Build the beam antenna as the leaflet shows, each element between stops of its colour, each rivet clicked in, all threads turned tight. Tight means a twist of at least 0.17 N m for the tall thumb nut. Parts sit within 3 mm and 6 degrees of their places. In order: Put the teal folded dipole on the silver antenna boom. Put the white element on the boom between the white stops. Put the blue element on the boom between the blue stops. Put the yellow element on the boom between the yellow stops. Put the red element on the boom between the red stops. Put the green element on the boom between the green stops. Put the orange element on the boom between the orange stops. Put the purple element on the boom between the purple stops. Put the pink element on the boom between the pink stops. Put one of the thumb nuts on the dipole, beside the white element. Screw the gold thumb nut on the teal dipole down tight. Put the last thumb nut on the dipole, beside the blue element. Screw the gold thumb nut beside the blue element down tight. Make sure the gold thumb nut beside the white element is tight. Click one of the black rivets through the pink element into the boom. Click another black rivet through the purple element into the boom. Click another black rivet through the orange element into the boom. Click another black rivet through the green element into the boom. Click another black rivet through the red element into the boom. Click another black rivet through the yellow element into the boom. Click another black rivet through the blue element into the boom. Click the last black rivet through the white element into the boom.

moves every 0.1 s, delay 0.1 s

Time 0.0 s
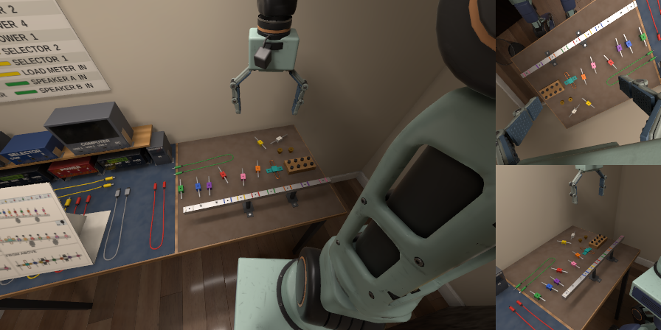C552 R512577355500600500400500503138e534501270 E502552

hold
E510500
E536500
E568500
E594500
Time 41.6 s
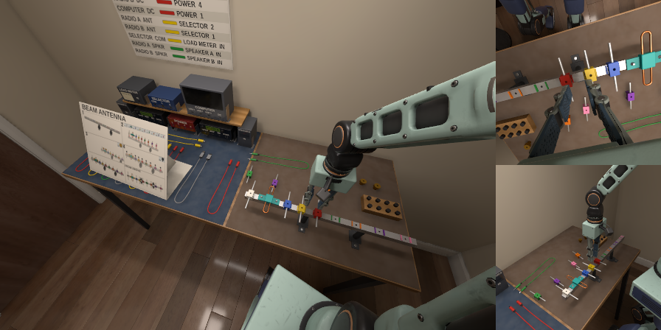C552 R553635318500600500405500531030e553503257 E533552

R462502537e505512534
R461506538501499500500
R462509538
R463513536
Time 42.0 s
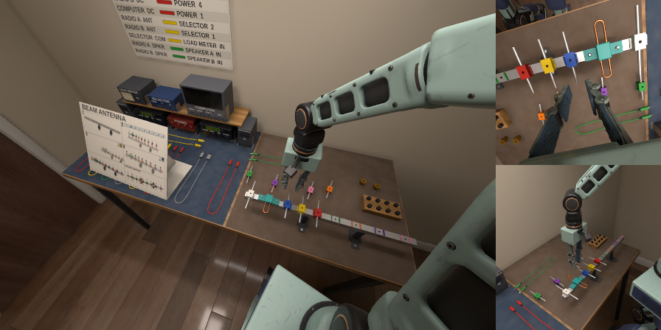C552 R535635336501600500404501529030e554508272 E533552

R463516536501499501500
R465519535
R465521535501499500500
R465523534501499500500
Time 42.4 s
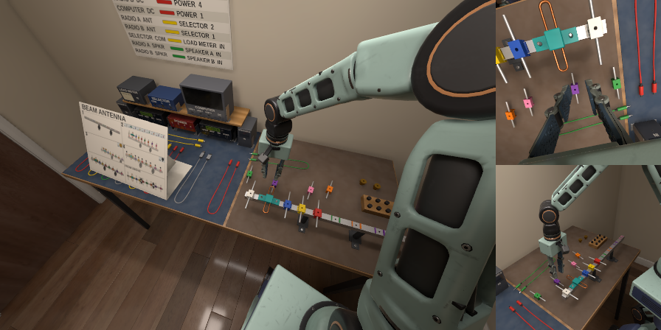C552 R519642351500600499404500528030e550518289 E533552

R467523533
R472519528501499501500
R480514520
R489508512
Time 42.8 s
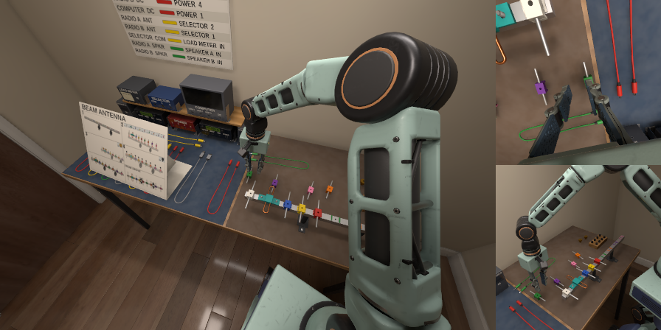C552 R505651365500600499404501527030e542531303 E533552

R495503505
hold
hold
hold
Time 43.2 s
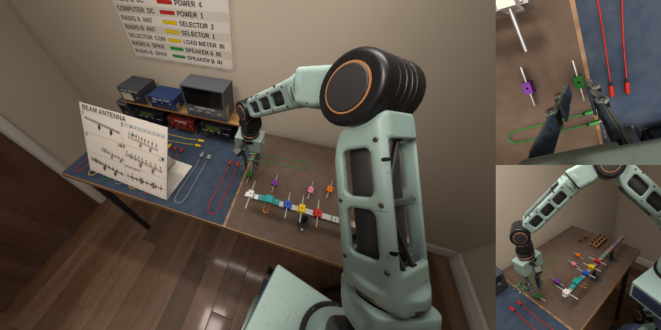C552 R502653368500600500404500527030e540534306 E533552

R500507500
R499514500
R499517500
R499515500
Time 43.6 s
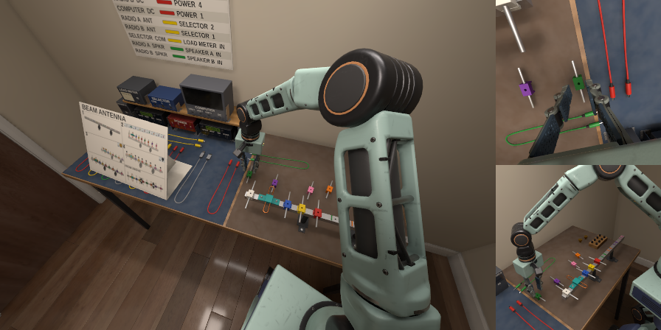C552 R502655368500600500404500527030e540535307 E533552

R500513499
R500511499
hold
hold
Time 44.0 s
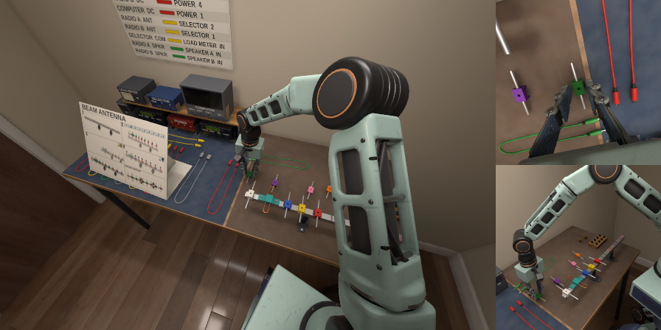C552 R501662368500600500404500527030e539538309 E533552

hold
R500500500500500500481
hold
hold
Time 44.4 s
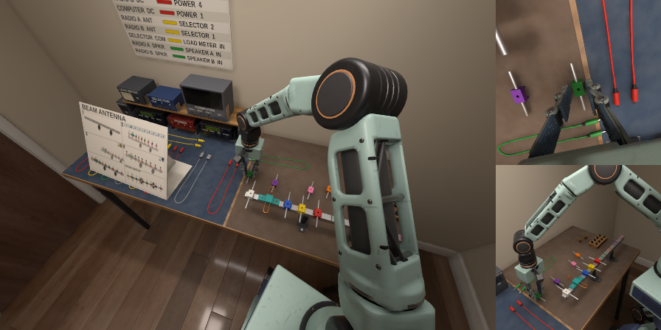C552 R501662368500600500404500527026e539538309 E533552

hold
hold
hold
hold
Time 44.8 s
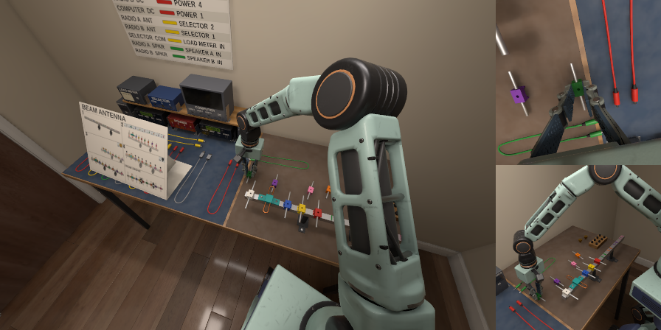C552 R501662368500600500404500527018e539538309 E533552

hold
R501490499
R504479497e507487491
R514472488e514479483
R524469480e518471475
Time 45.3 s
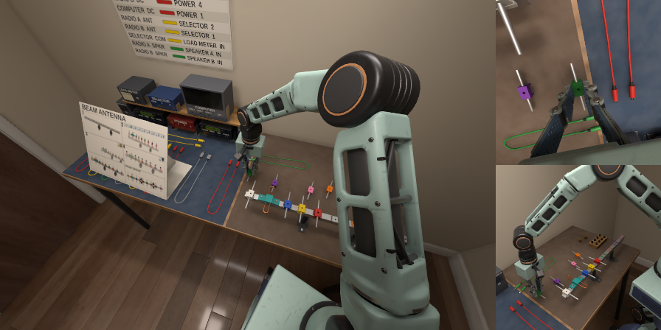C552 R503657366500600500404500526018e540535307 E533552

R531467474e520468470
R533466473e519468467
R532467472499501500500e517471464
R533466472e515472461
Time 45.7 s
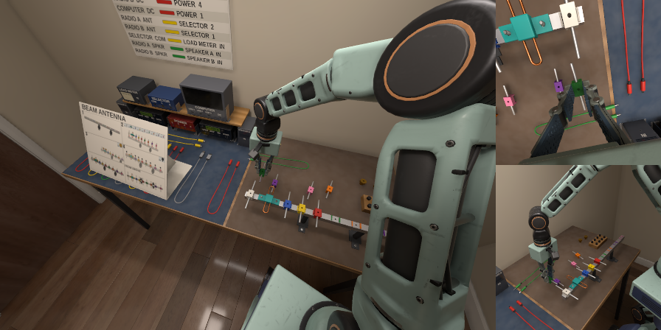C552 R516642356499600501404499527018e548522294 E533552

R533467471499501499500
R535468471
R536471470499501500500
R537475469
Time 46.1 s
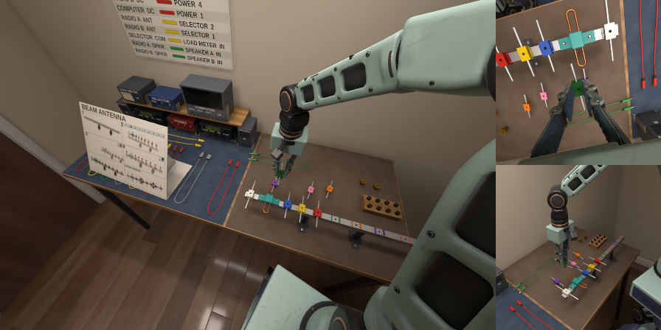C552 R531628343500600501404500528018e553510276 E533552

R538482467
R539489466
R540499466499501499500
R541507466
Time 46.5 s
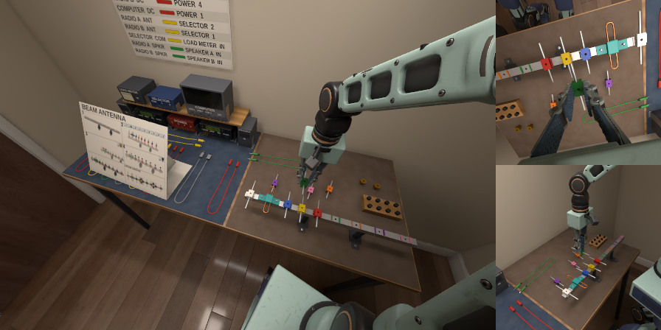C552 R548621329500600501404499529018e552503257 E533552

R540515467499501500500
R538520468
R535522471
R530522475
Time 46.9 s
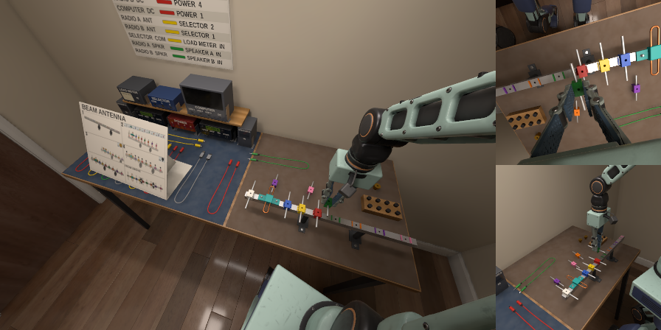C552 R565629315499600501405499530018e551501250 E533552

R519520483
R509516492
R503508498
hold
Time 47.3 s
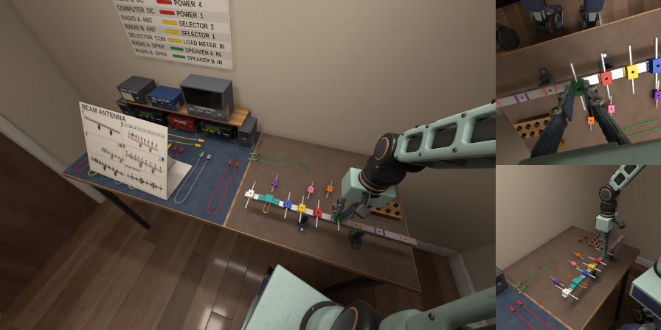C552 R572637309500600500405499530018e555502251 E533552

hold
R500500500500501500500
hold
hold
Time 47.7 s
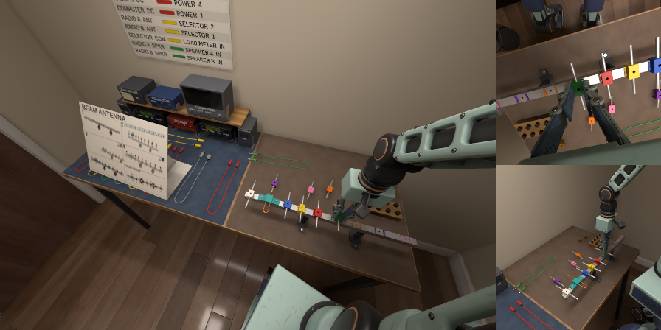C552 R572637309500600500405500531018e555502252 E533552

R500504500
R500509501
R500509501
R500507500
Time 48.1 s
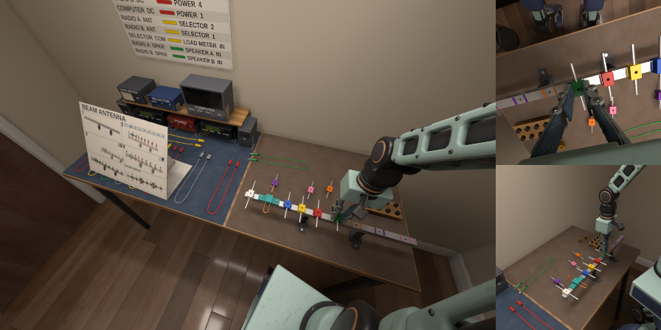C552 R572639309500600500405500531018e556502253 E533552

R500506500
R500506500
hold
R500501500
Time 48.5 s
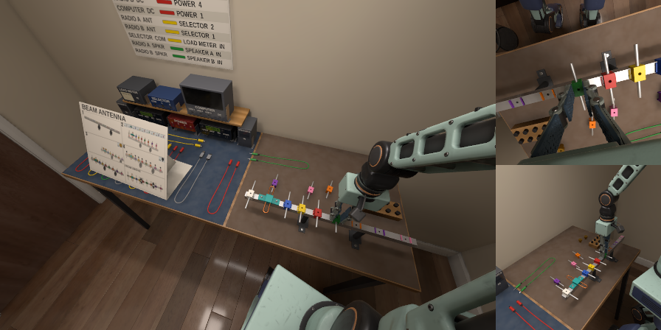C552 R572642309500600500405500531018e558503255 E533552

hold
hold
R500500500500500500510
R500500500500500500508
hold
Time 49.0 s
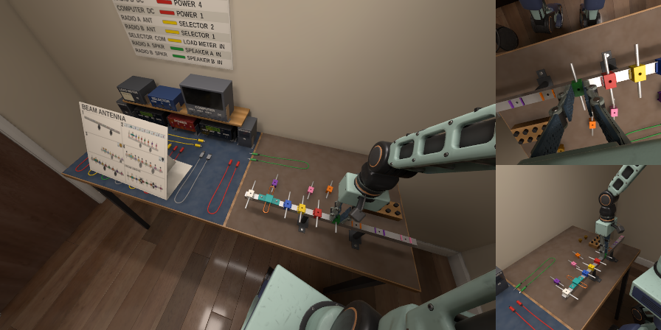C552 R572642309500600500405500531022e558503255 E533552

hold
R500497500
R500490500
R501486505
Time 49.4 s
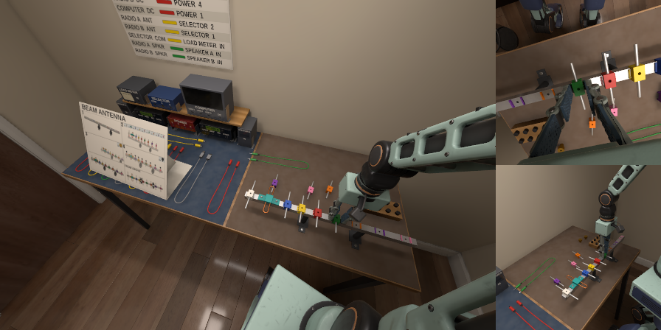C552 R572640309500600500405500531027e558503255 E533552

R504488513500502500500
R507494521500503500503
R509501525500504500500
R510508531500504500500
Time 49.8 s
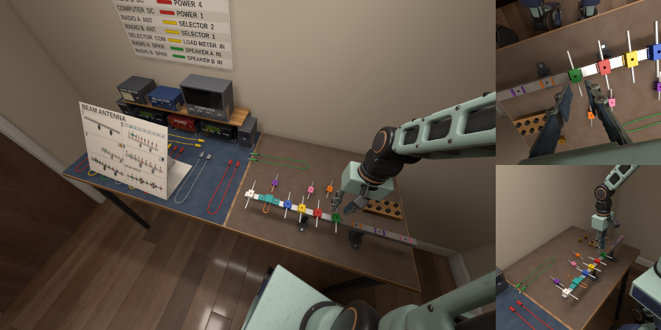C552 R574636314500600500406500533028e558503255 E533552

R511515537500505500500
R512520540500506499500
R513522542500507499500
R513522540501506500500e520524535
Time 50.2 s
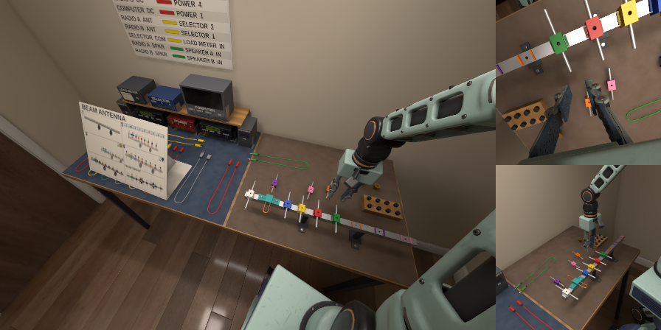C552 R579643332500600499409500541030e566509269 E533552

R513522539501506500500e518525532
R511519533501505500500
R506513523501504499500
R504507513
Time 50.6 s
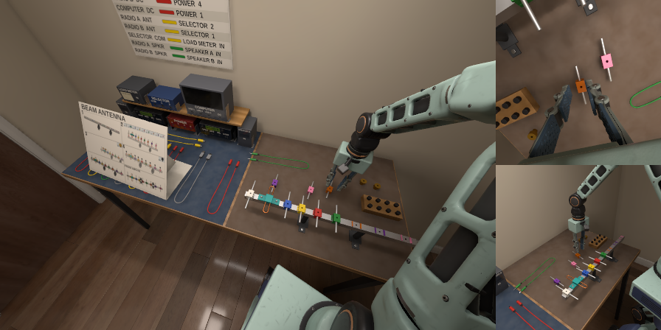C552 R584652347499600499413500549030e574520284 E533552

hold
R501500501501500500500
hold
hold
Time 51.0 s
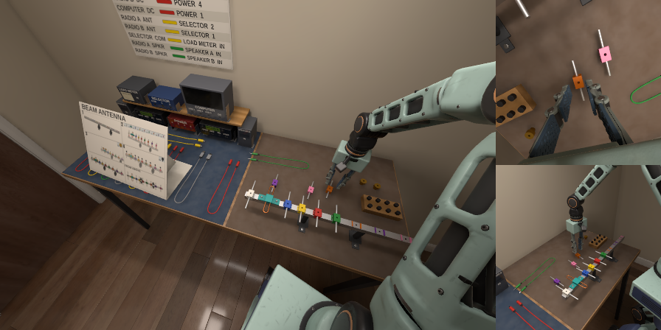C552 R585653349500600500413500550030e574522287 E533552

R499507500
R499514500
R500517500
R500515499
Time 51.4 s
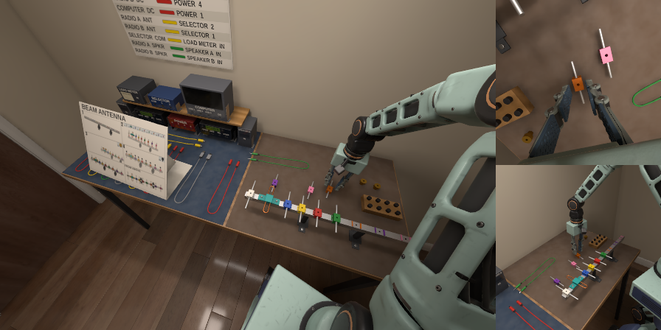C552 R584657349500600500413500550030e575523288 E533552

R500512499
R500510500
R500506500
hold
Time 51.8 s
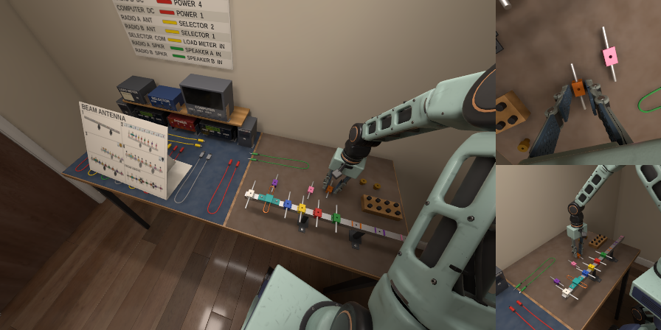C552 R584662349500600500413500550030e576526291 E533552

hold
R500500500500500500481
hold
hold
hold
